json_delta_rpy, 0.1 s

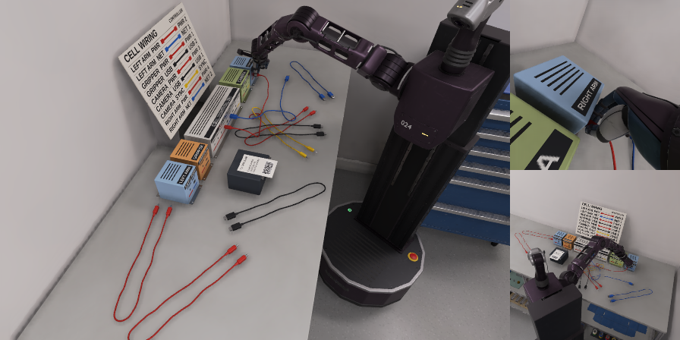R 106 -739 53, 8 -15 -99, -85 -52 1, 6, tips 11 30 104, 18 48 105, 7 48 105, -9 36 47, -18 35 43. Base. Camera 993 237 831, -46 -50 -73, -74 67 0

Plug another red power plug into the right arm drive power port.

{"arm": {"position": {"x": -0.5, "y": 1.0, "z": 0.3}, "grip": 0.00}}
